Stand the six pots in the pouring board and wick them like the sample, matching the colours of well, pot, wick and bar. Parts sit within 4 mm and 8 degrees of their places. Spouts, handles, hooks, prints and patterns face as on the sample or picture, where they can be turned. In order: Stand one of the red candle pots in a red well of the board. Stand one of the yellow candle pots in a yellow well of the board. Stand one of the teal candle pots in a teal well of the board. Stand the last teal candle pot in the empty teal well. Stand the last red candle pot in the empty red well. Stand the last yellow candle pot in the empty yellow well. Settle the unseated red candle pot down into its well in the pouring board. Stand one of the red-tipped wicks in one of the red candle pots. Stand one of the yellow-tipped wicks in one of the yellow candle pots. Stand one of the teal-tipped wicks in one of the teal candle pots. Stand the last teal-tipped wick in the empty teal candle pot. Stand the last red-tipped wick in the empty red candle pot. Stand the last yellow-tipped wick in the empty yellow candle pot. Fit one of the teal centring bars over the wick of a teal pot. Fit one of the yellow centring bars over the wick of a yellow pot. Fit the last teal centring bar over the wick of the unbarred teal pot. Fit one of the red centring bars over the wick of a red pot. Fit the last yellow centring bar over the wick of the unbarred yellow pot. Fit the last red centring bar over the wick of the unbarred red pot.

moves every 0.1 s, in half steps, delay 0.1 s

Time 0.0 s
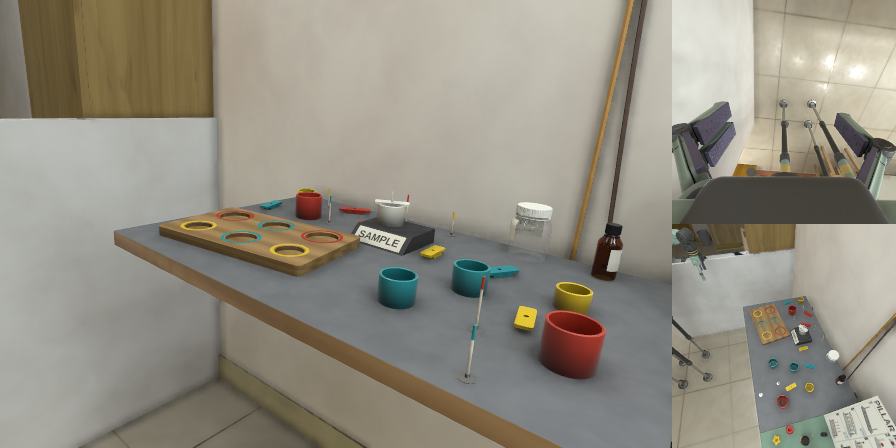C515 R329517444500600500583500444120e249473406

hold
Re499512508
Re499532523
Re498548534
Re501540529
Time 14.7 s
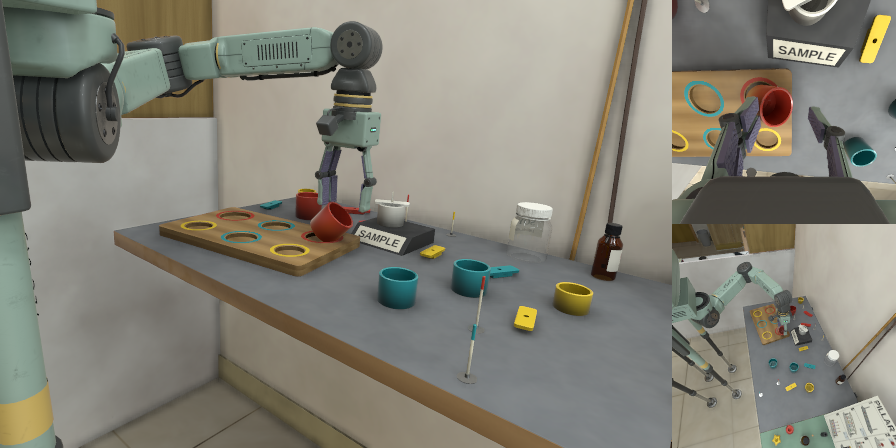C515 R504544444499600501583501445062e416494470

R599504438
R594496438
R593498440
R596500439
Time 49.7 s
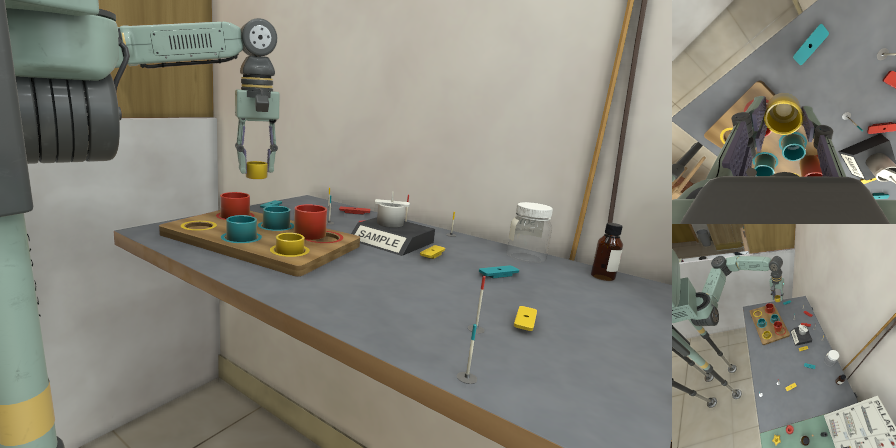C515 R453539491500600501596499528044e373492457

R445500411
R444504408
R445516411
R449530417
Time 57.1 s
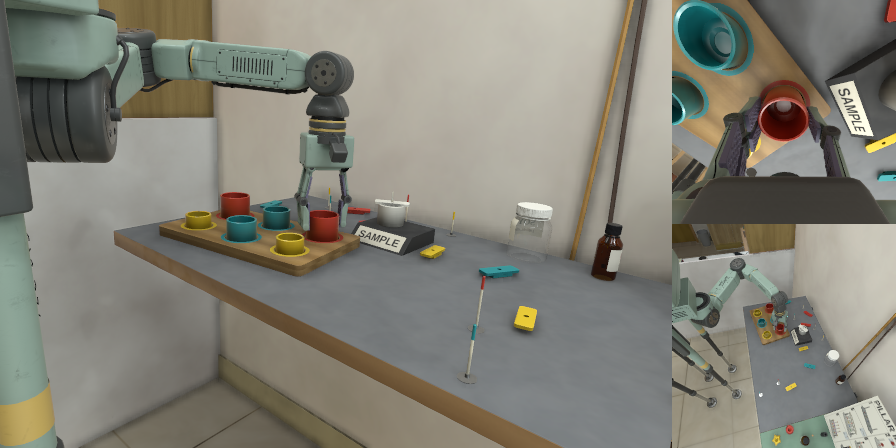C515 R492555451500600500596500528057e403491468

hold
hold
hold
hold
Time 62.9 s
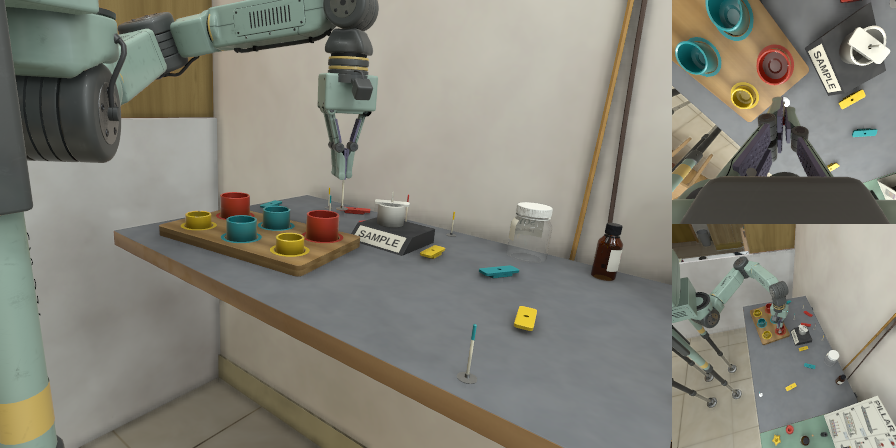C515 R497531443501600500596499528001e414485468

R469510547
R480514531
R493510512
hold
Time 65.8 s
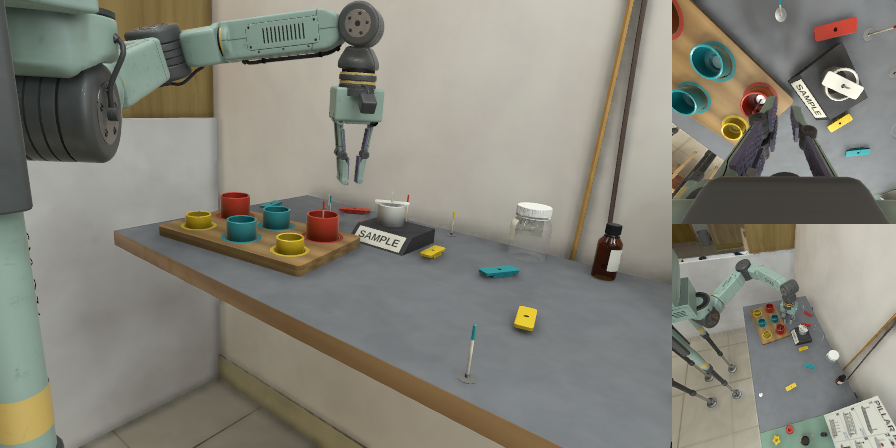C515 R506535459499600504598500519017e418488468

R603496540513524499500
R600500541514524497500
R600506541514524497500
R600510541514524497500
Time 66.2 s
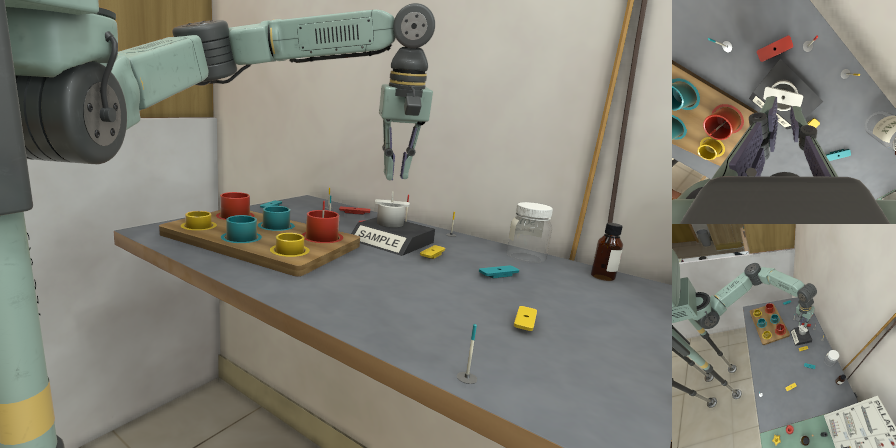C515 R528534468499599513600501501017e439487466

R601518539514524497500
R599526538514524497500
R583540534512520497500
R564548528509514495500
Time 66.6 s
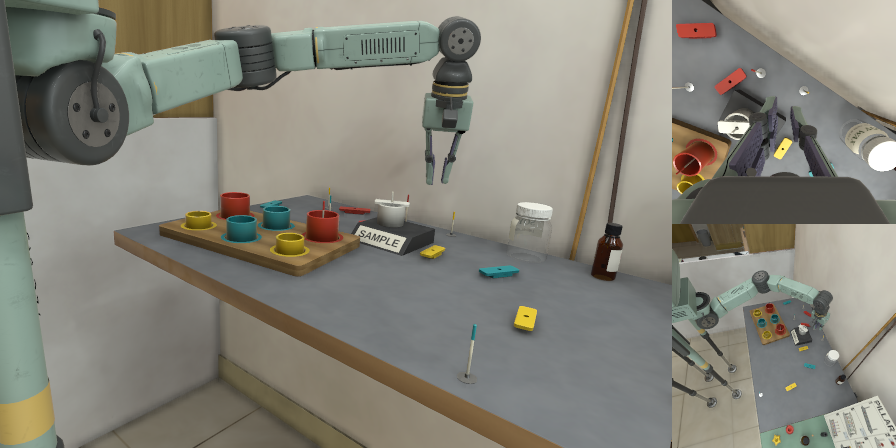C515 R549537476503598521599501484017e458489459

R539546517506508496500
R517536507503504497500
R505520504
hold
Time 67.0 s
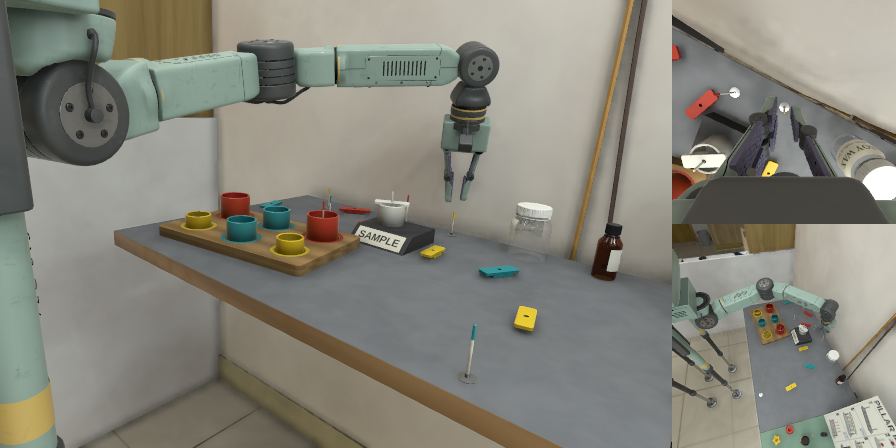C515 R558546480506597525597500477017e465494456

R500502500
hold
R500504500
R500516500500504500500
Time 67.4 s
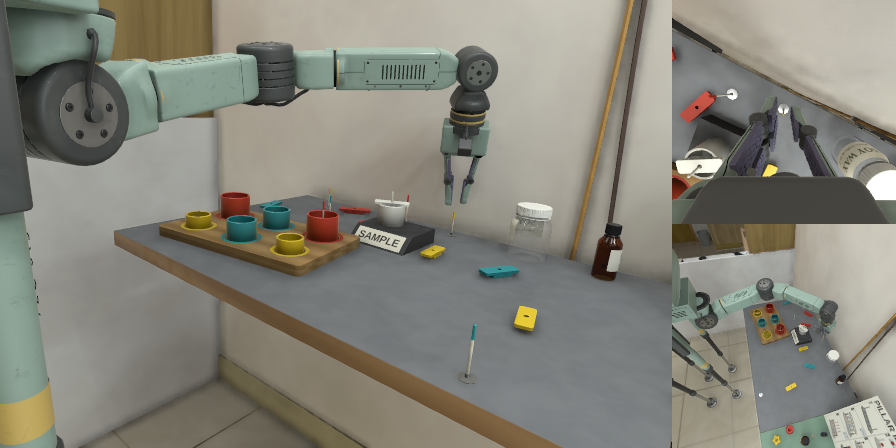C515 R558547481506597525597500477017e465494457

R500530500500506500500
R500534500
R500530500
R499520502
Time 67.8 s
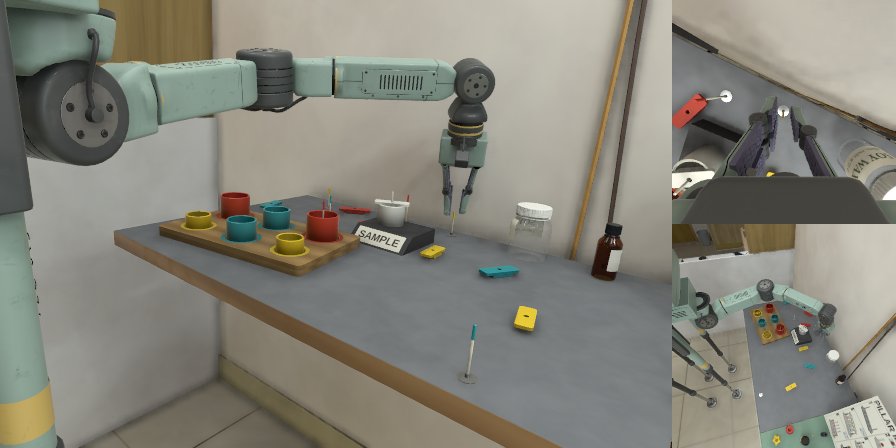C515 R558553480507597525597500474017e464497457

R499514502500500500483
R500506500500498500500
R500502500500496500500
R500498500500496500500
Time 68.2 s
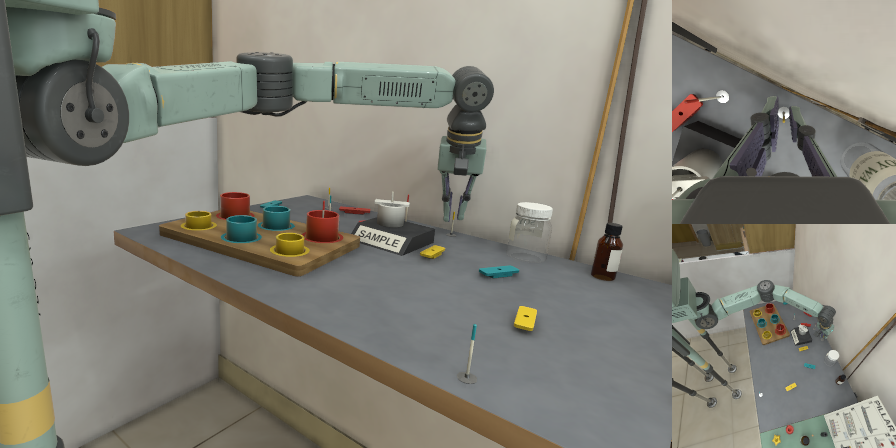C515 R558555481507597525597500475011e464498458

hold
hold
hold
hold
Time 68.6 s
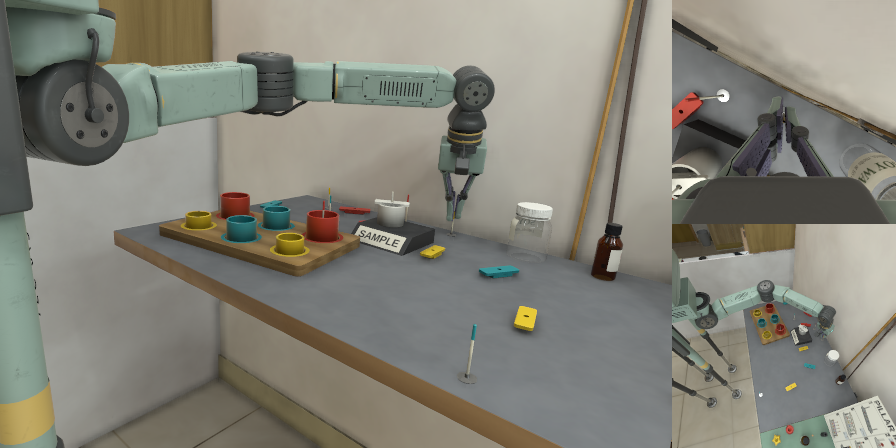C515 R558555481506597525597500477002e464498458

hold
R499480497
R493460491
R477442473500496500500
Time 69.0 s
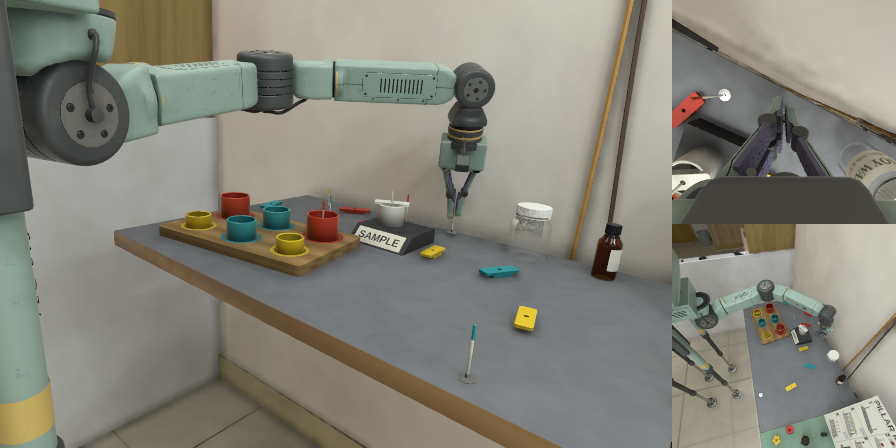C515 R558552480507597525597500476001e464497458

R460440452499492502500
R444450434499490502500e458472517
R431464422499488502500
R426476420499488502500
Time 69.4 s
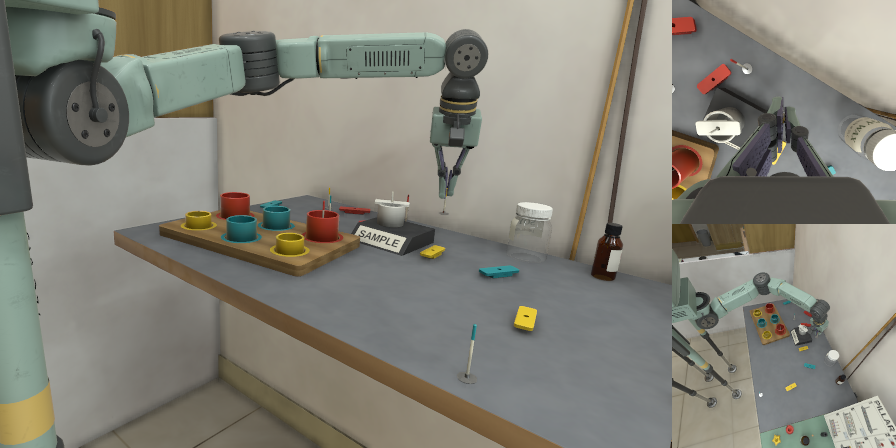C515 R548541468505596526598499482001e457490460

R421484420499486502500
R413492425497486501500
R408496430497486501500
R403498436497486501500
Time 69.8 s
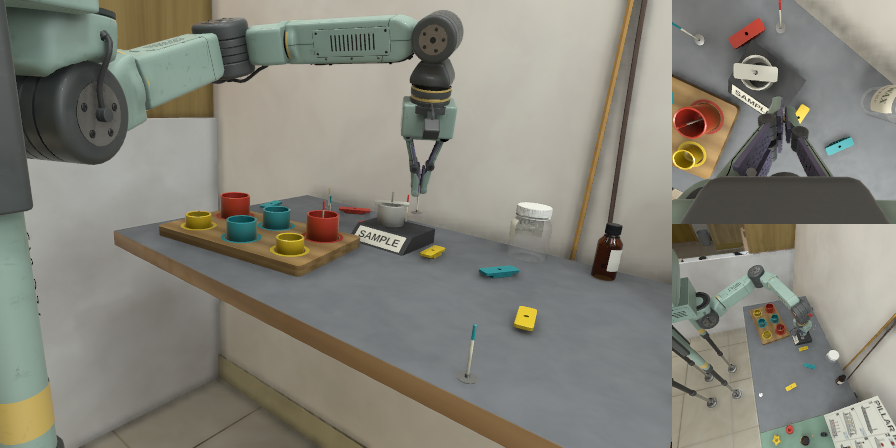C515 R531538452503596526600499492001e445485463

R398500443498486504500
R394502452498486504500
R391504459499486502500
R389504465497486501500e422502510
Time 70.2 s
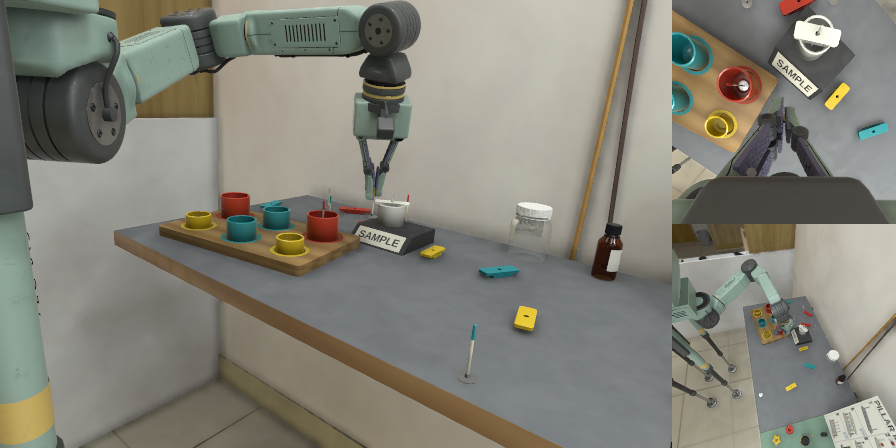C515 R510537440500596527600499501001e432482466

R387506469497486501500e419506506
R397510477498490504500
R408514482498492504500
R436516487
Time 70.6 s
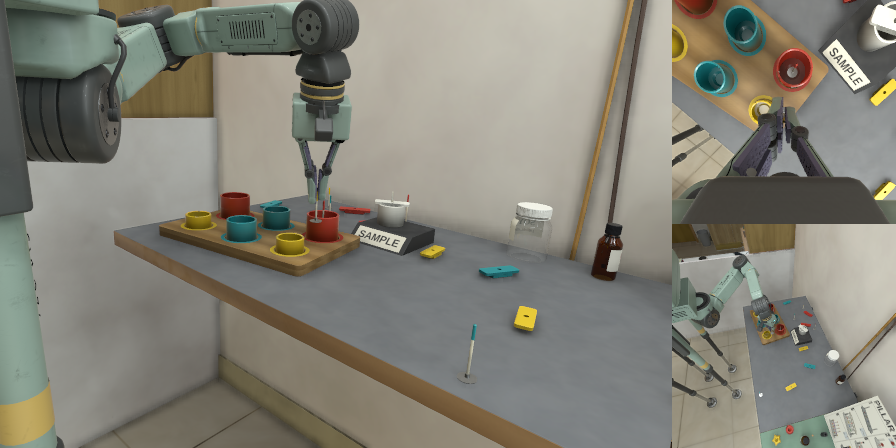C515 R486539433498596527600500510001e414483467

R460518491
R482512497
hold
hold
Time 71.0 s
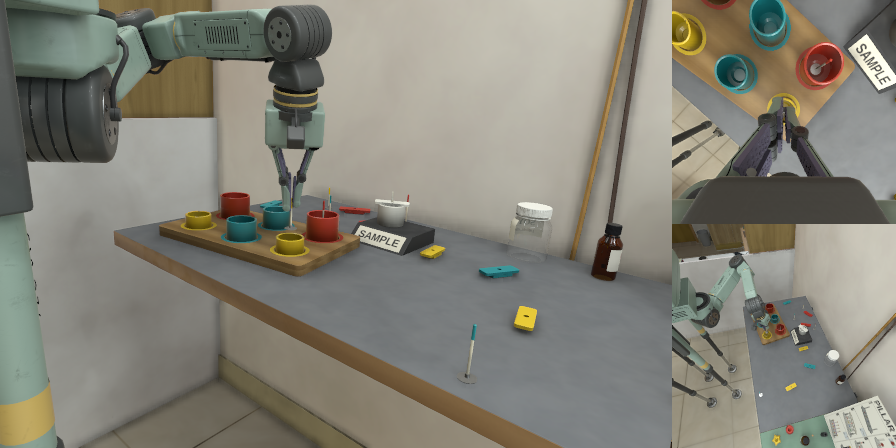C515 R479542432497597526599500511001e406484466

R501514498
R498528499
R498532499
R500532500
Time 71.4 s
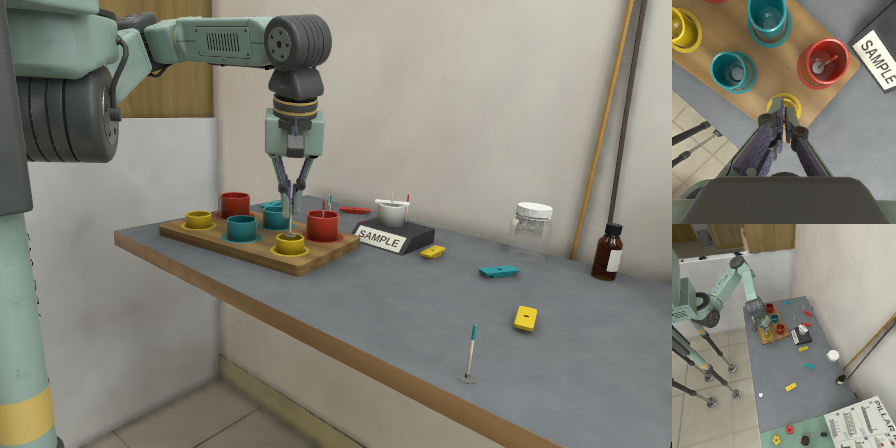C515 R479546432497597526599501511001e406485467

R501526498
R500520500
R500514500
R500508500
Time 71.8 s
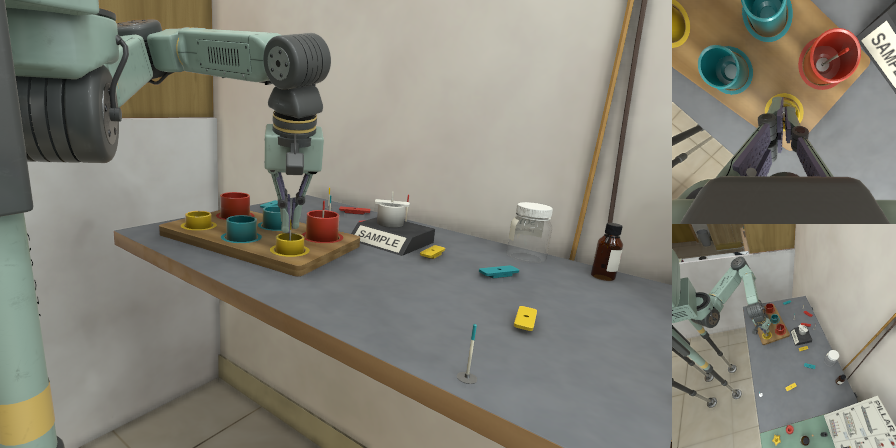C515 R479551432497597526599500511002e407488468

R500504500
hold
hold
R500500500500500500510
R500500500500500500507
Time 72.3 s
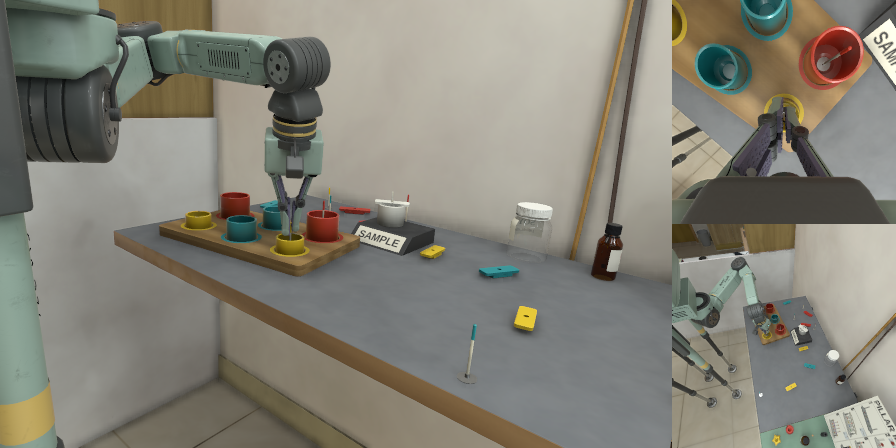C515 R479552432497597526599500511002e407488468

hold
hold
hold
hold
R500480500
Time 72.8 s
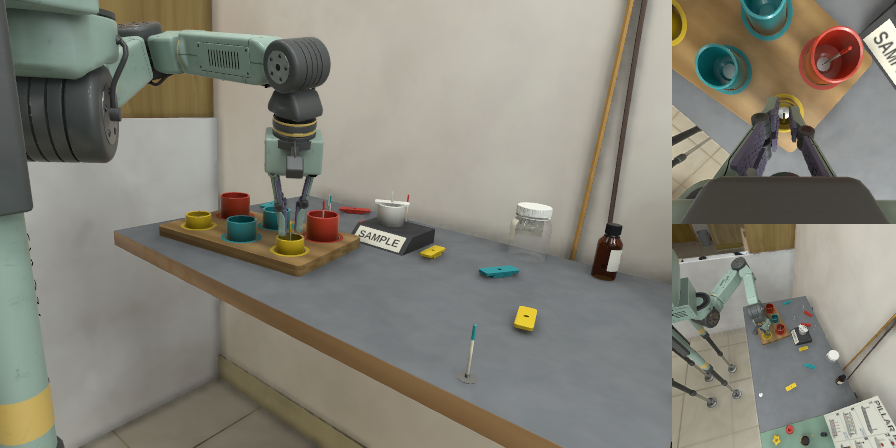C515 R479552432497597526599500511013e407488468

R502462494500500500504
R519458471
R537466444498500499500
R553476423494500499500
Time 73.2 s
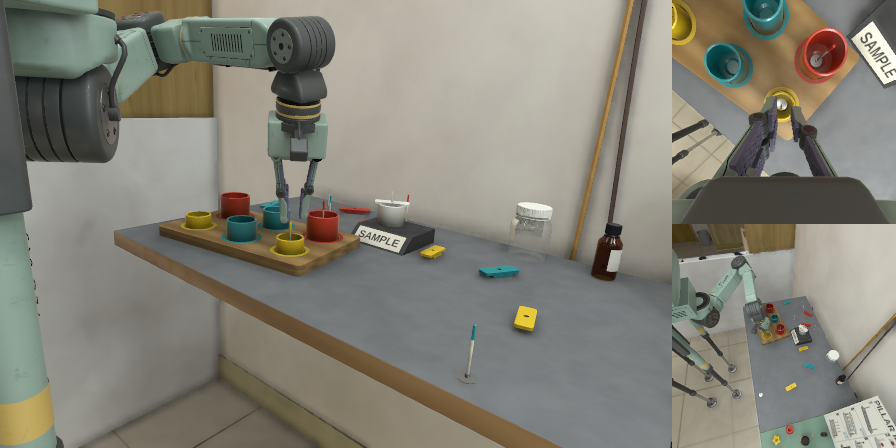C515 R481545428497597525599500511017e409485467

R558486412492500499500
R559494408490500498500
R560498406487500499500
R560498406487500499500
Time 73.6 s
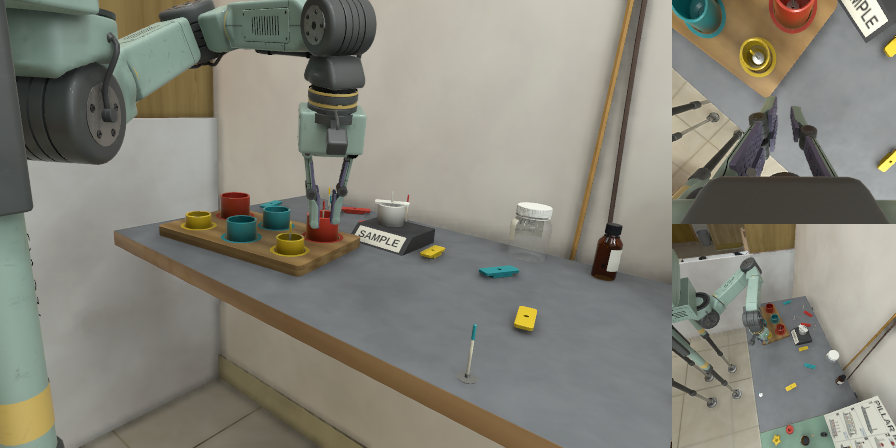C515 R494542409498598520599500511017e432479465

R561500409490500498500
R561500409490500498500
R560500406487500499500e593510457
R559502408488500497500
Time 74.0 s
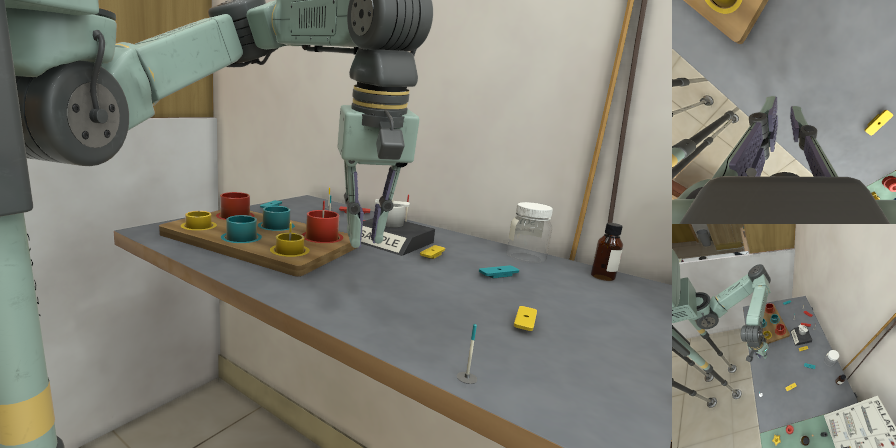C515 R508541389498599512599501511017e455478457

R561504409488500497500
R561506409488500497500
R561506411490500498500
R555510419492500499500
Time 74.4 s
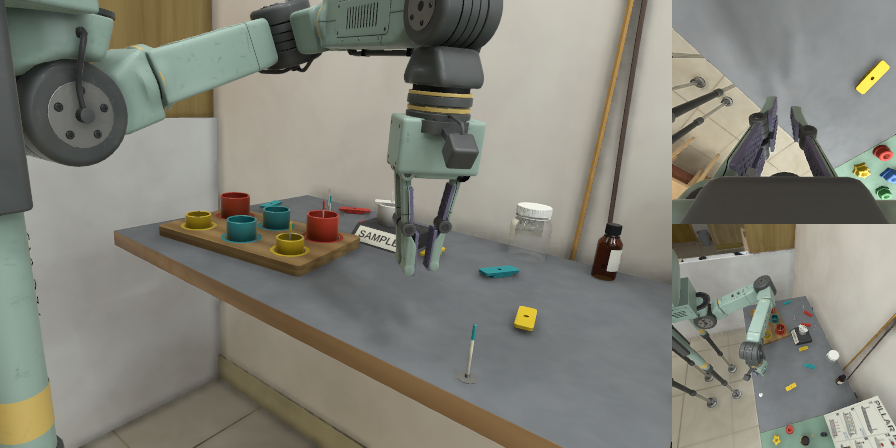C515 R521542369499600504599501512017e474480445

R549514427493500497500
R536516448
R522516470
R509512489
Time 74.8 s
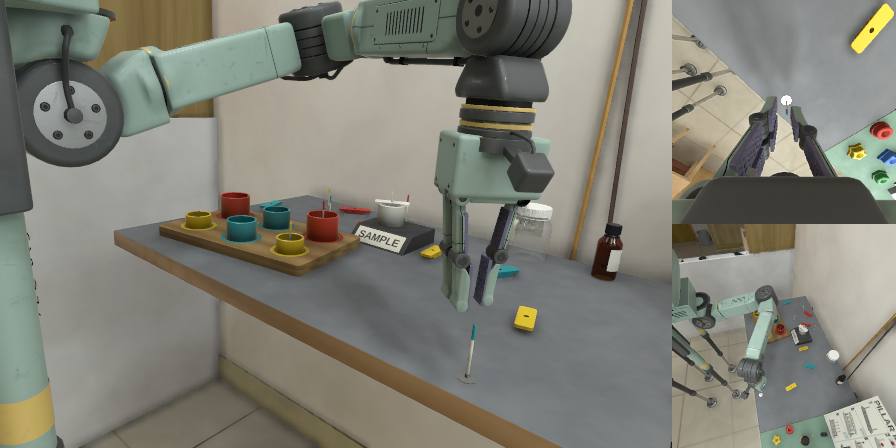C515 R531545355500600501599500512017e486482434

R503504499
hold
hold
R500516500500504500500
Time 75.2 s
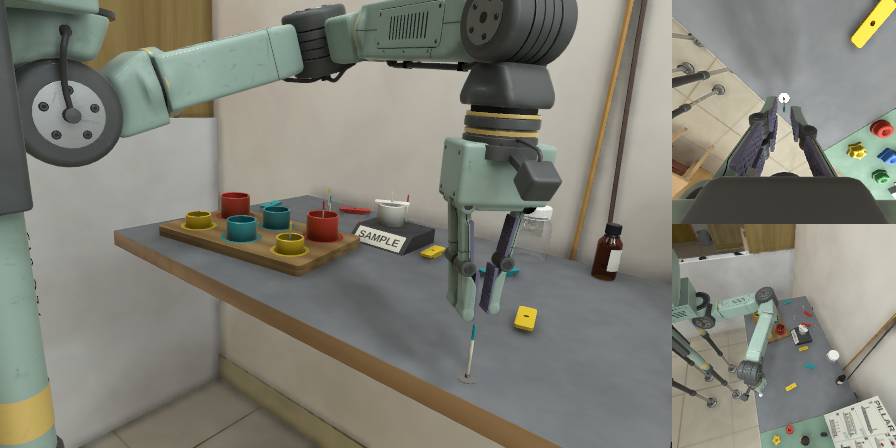C515 R531546354500600500599500512017e487483433

R500530500499506502500
R500534500
R500528500500502500500
R500518500
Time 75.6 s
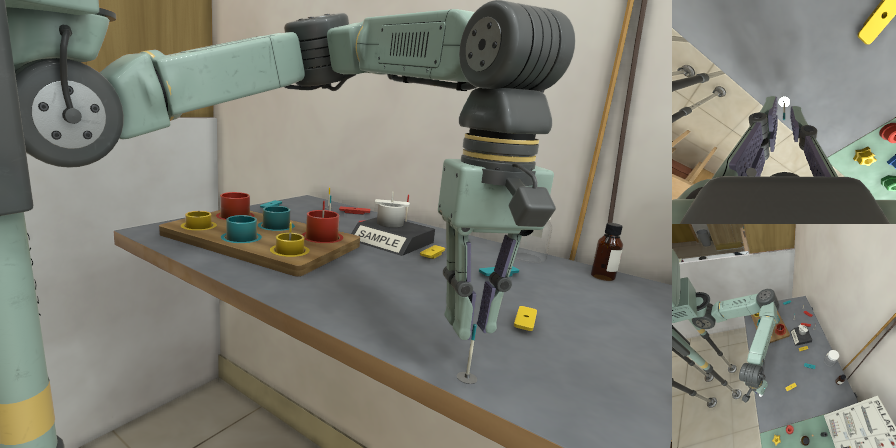C515 R531552354499600500600501509017e488486433

R500512500500500500483
R500506500500496500500
R500502500500494500500
hold
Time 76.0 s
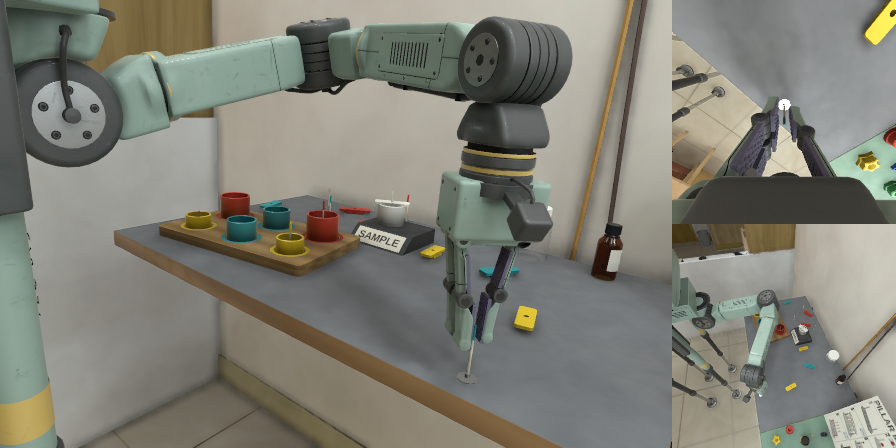C515 R531554354499600500599500510010e488487433

hold
hold
hold
hold
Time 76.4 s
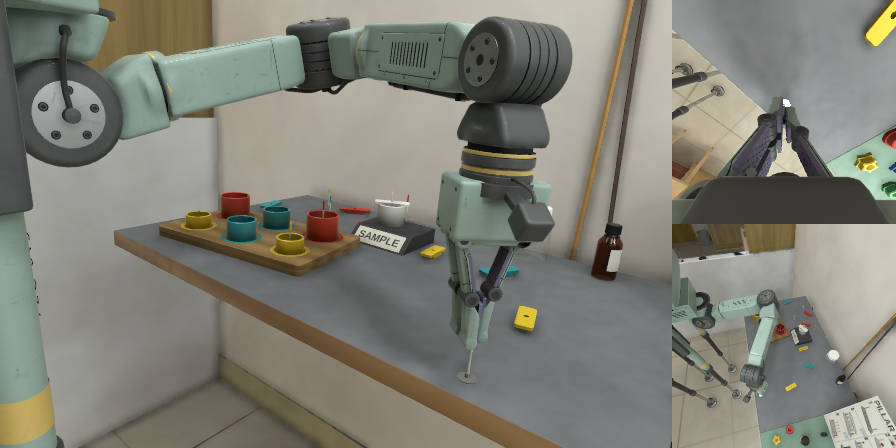C515 R531554354499600500599501511002e488487433

R498482504
R491462511
R473452532
R456452555500500500500
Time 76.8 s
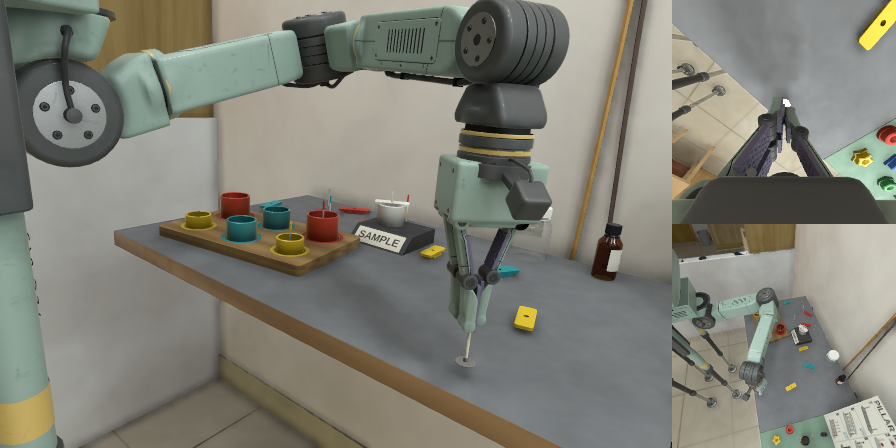C515 R530549356500600500599500511001e487485434

R444460574
R436468583
R434478582
R432482586
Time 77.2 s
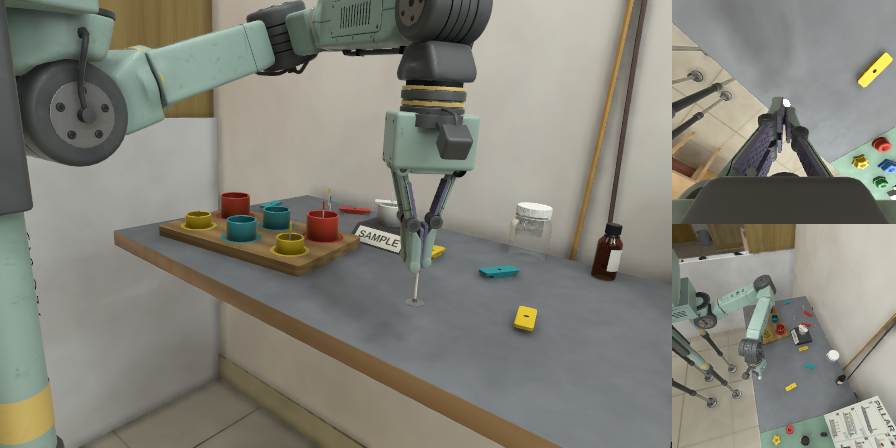C515 R517540372501600500599499511001e472481447

R432486586
R431490588
R431492590e389526554
R431494588
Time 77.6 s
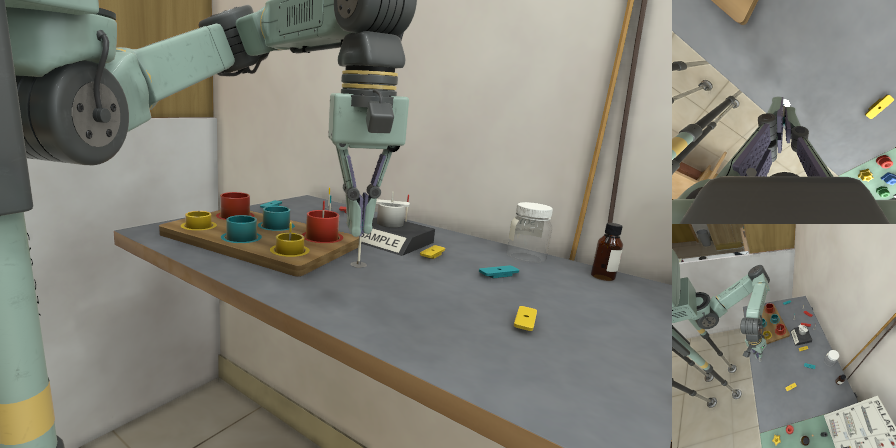C515 R502538390501600500599499511001e450482460

R432494586
R431496588
R429496589
R429498589e360508500
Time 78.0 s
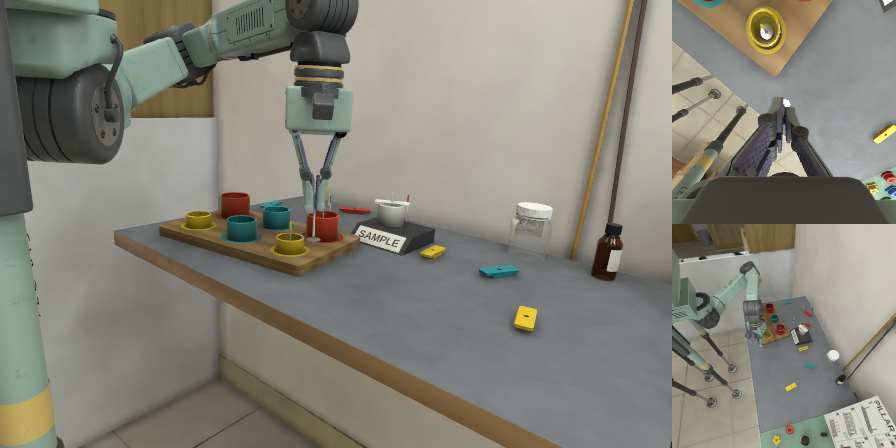C515 R487536409501600500599499511001e424489468

R432498586e360496487
R431498588e360488472
R431500588e372498464
R431500588e378492454
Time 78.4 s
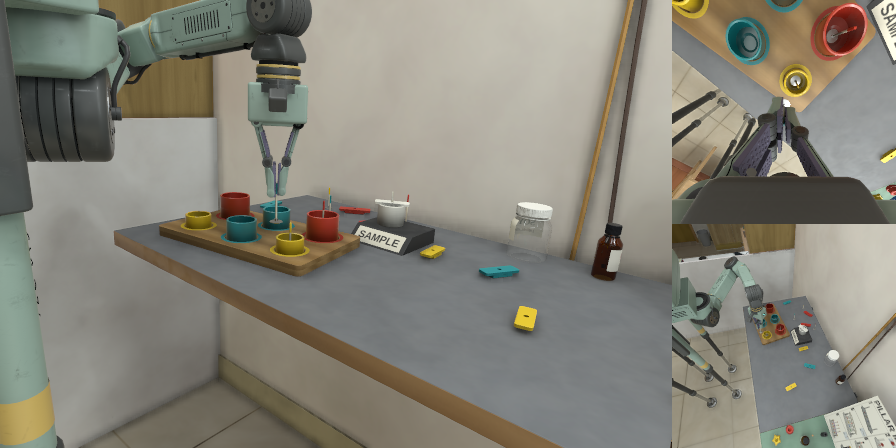C515 R472536427500600500599500511001e394490466

R438502578e402500455
R446506570e421498457
R461512551e444488463
R475512533e465490476
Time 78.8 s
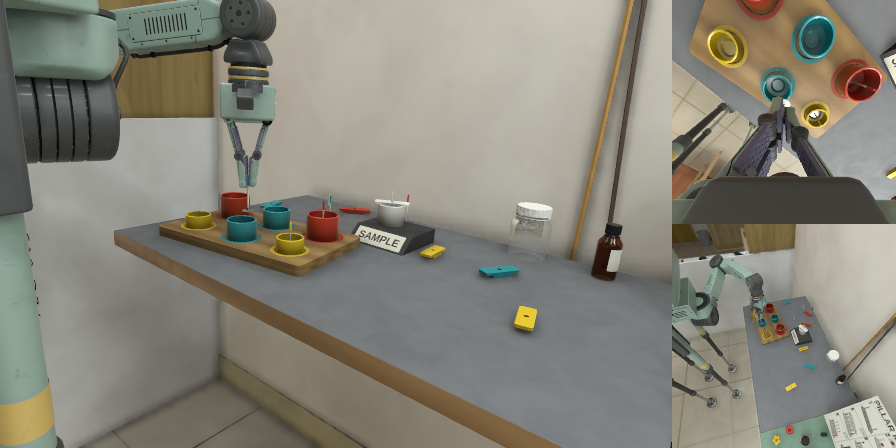C515 R459537443500600500599500511001e372490456

R489508515
hold
hold
hold
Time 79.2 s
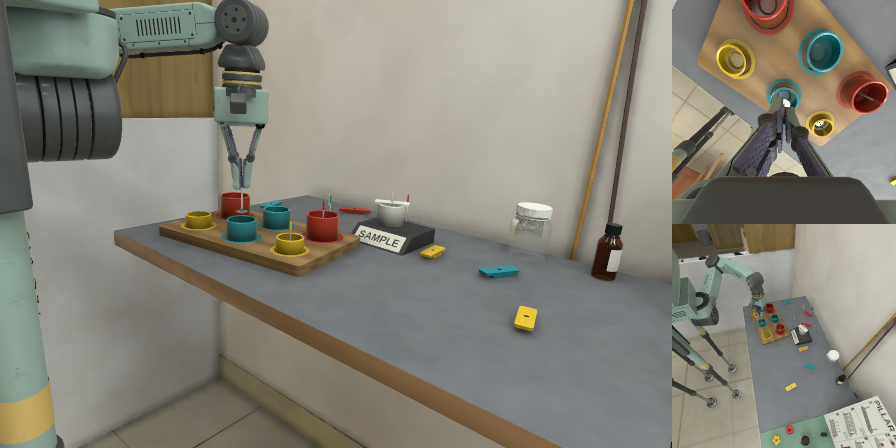C515 R456538446500600500599500511001e367489452

R500518500
R498534499
R499540497
R500538500
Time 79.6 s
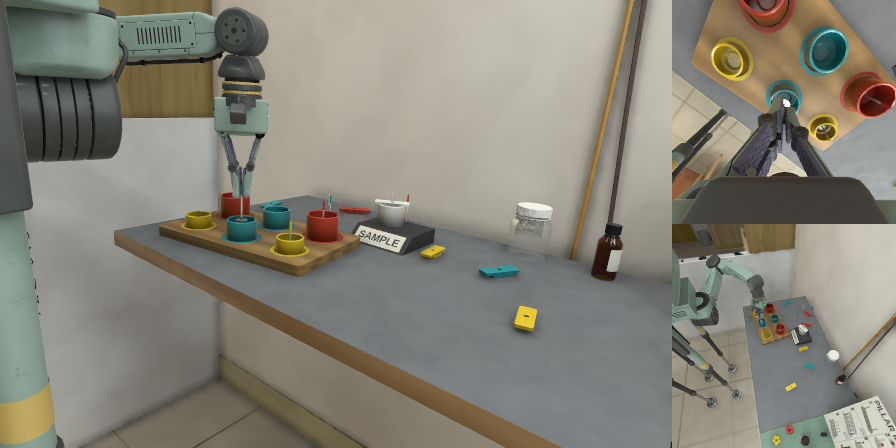C515 R456543446500600500599500511001e367491453

R502532501
R500524500
R498518499
R500512500
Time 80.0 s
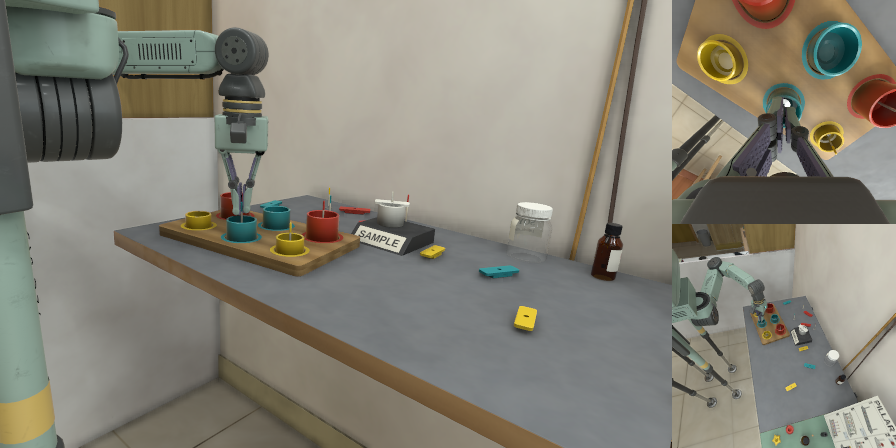C515 R456550446500600500599500511001e367494453

hold
hold
R500500500500500500510
R500500500500500500507
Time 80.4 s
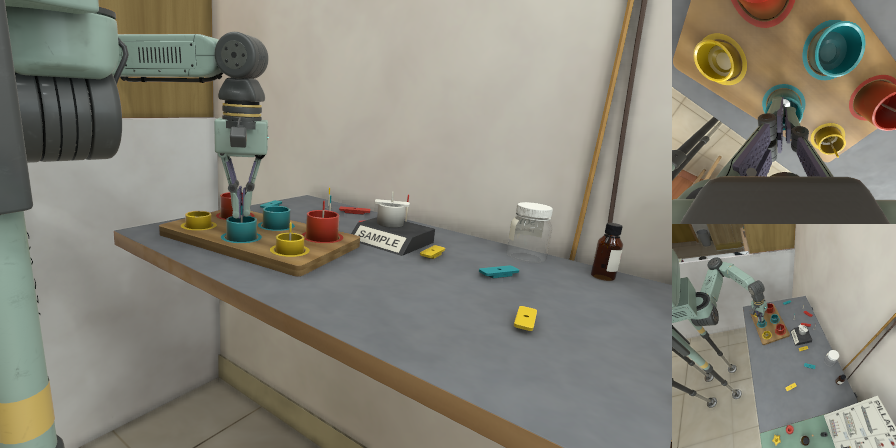C515 R456551446500600500599500511001e367495453

hold
hold
hold
hold
R500484500
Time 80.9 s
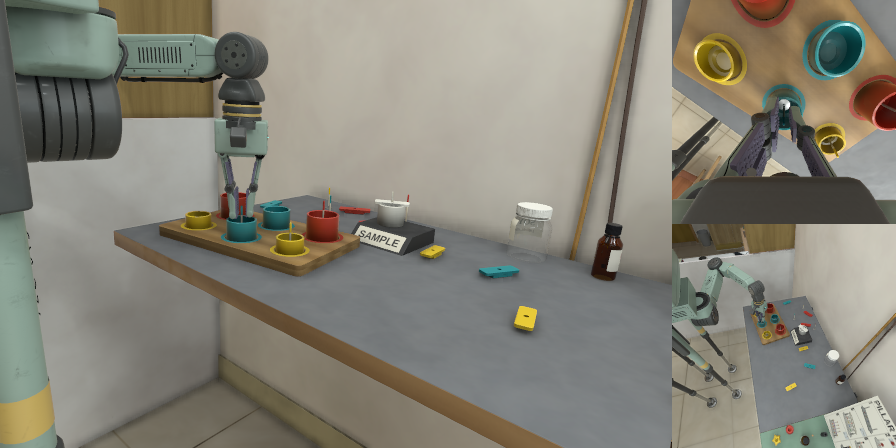C515 R456551446500600500599500511013e367495453

R503466503500500500504
R516458518
R532460538
R549472558
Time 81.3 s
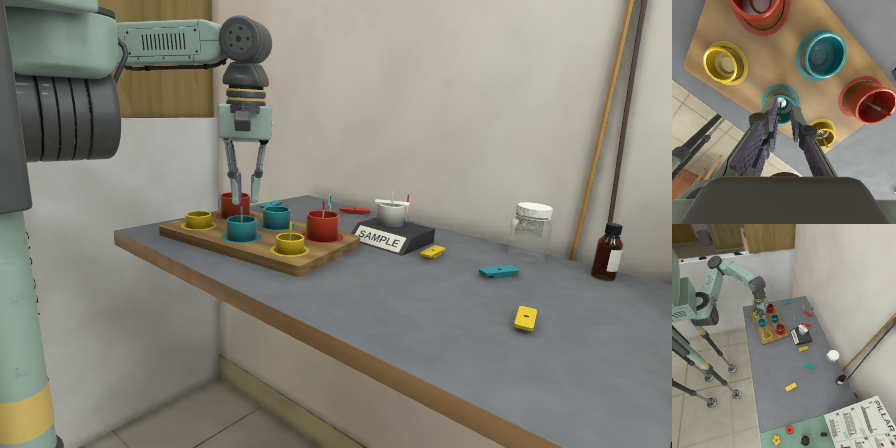C515 R459544449500600500599500511017e368492454

R561484570
R565494576
R565498576
R566500579
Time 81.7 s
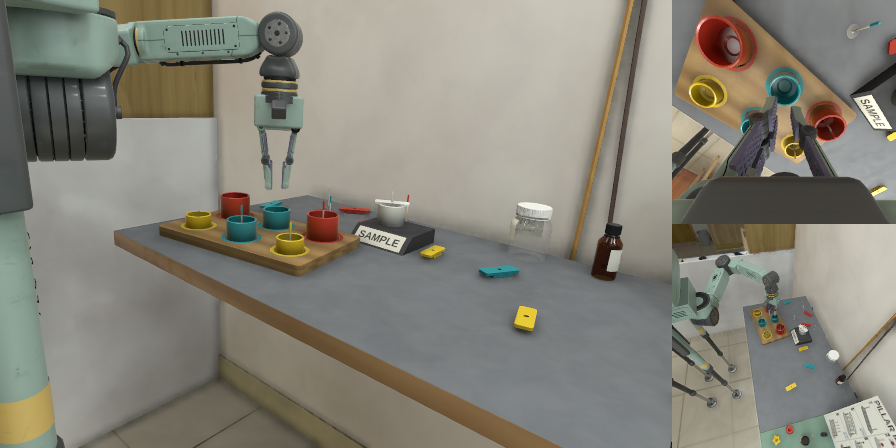C515 R471540464499600499599501511017e380490460

R565502576
R565506576
R565510576
R556516566
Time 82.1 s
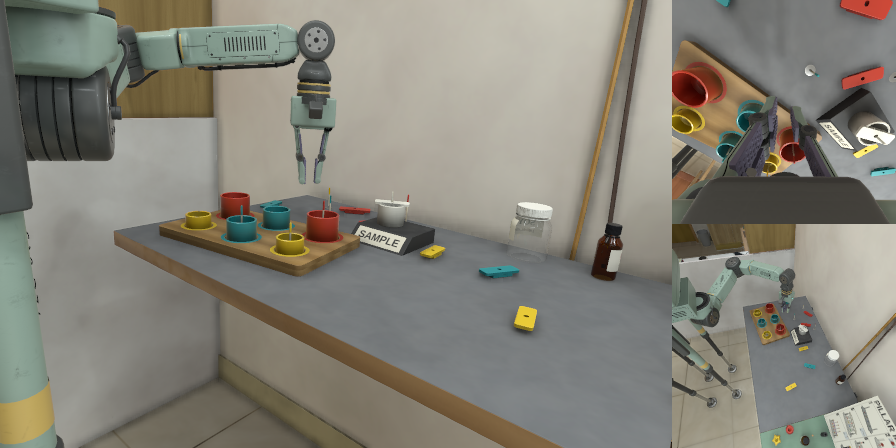C515 R485541481499600499599501511017e395490466

R548520556
R532522538
R517522521
R507514509
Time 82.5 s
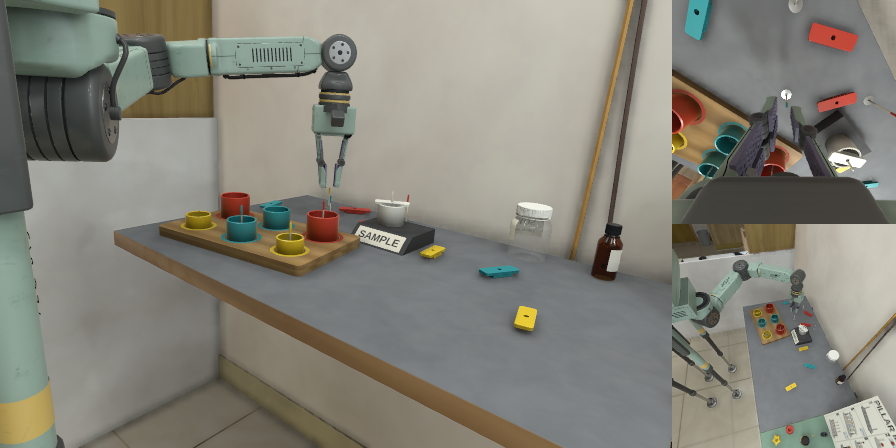C515 R494545491499600499599501511017e407493469

R501506503
hold
hold
R500514500500502500500
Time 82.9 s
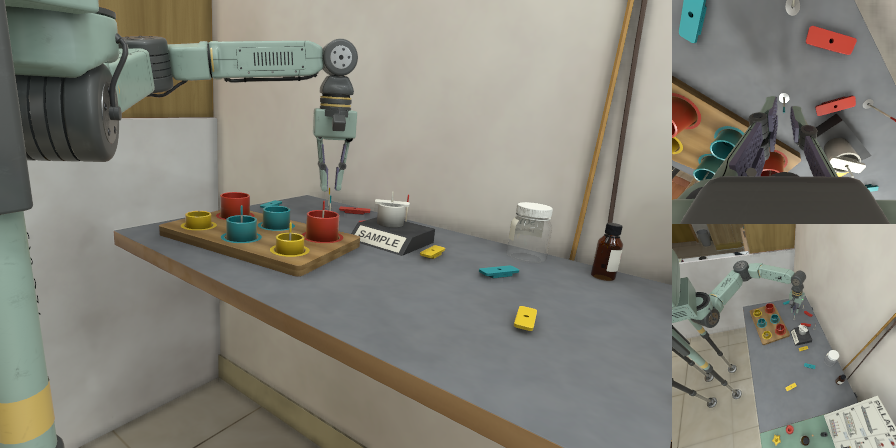C515 R494546492500600500599500511017e408494469

R500530500500504500500
R500534500500504500500
R500528500
R500518500
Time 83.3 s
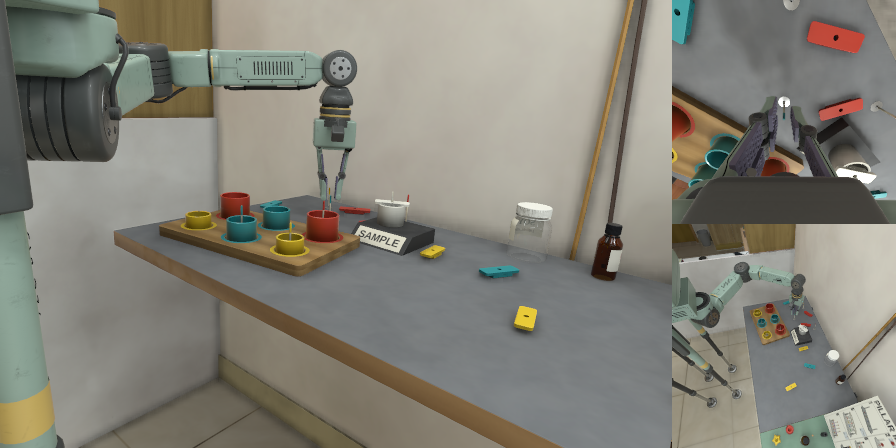C515 R494552492500600500600500509017e407496469

R500512500500500500483
R500506500500498500500
R500502500500494500500
hold
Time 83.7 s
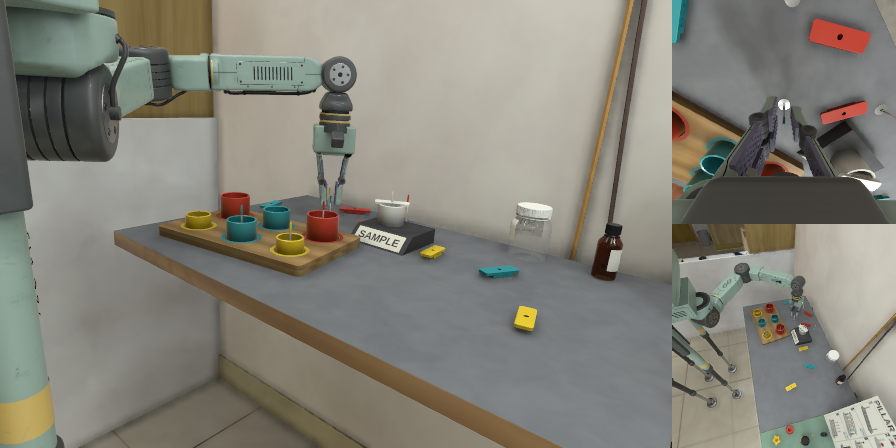C515 R494554492500600500600500510017e407498470

hold
hold
hold
hold
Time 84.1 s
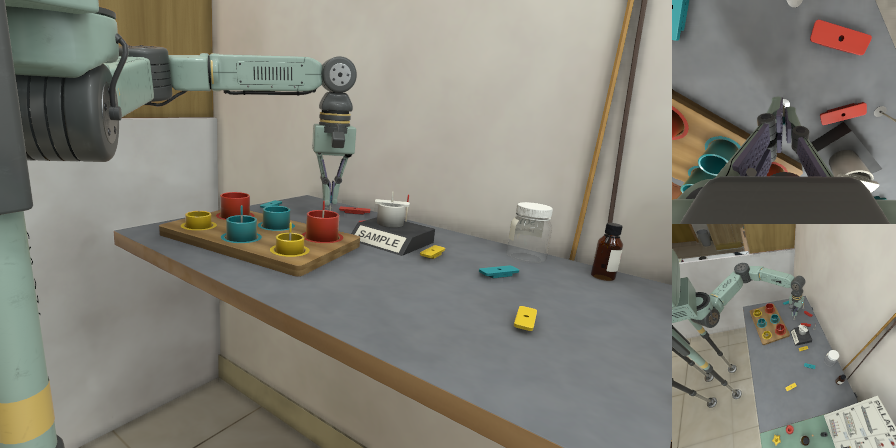C515 R494554492500600500599500511002e407497470

hold
R498484499
R495464496
R486446487
